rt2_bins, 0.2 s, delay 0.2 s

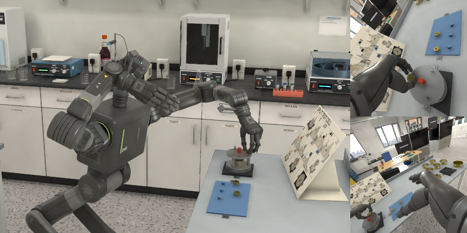R 368 -139 373, 52 63 -58, 82 -56 13, 96, tips 15 -12 123, 21 106 124, 4 106 125, -13 107 122, -28 104 102. L 548 231 104, 3 -2 -100, -86 51 -4, 25, tips 18 -27 124, 24 -67 126, 6 -67 125, -10 -42 57, -22 -41 52. Base. Camera 1180 -1576 819, -46 84 -29, 88 48 1

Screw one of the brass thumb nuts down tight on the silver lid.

0 128 128 128 128 128 128 0 128 128 128 128 128 128 128 128 128 128 128 128 128 128 128 130 136 122 130 130 128 184 127 127 128 128 127 128 128 127 128 128 128 131 129 130 130 128 128 128
